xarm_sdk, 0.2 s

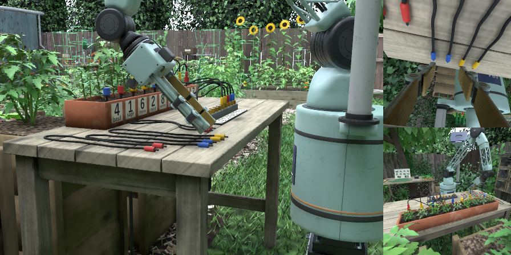R 352 250 61, -70 -6 -71, 8 -100 0, 57. Camera 20 1204 228, 35 -92 -18, -93 -36 1
arm.set_servo_cartesian([352.4, 250.2, 60.9, -180.0, 45.0, 4.5])
arm.set_gripper_position(277)

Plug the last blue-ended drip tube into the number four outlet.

arm.set_servo_cartesian([350.3, 250.6, 43.3, -180.0, 45.1, 4.3])
arm.set_gripper_position(132)
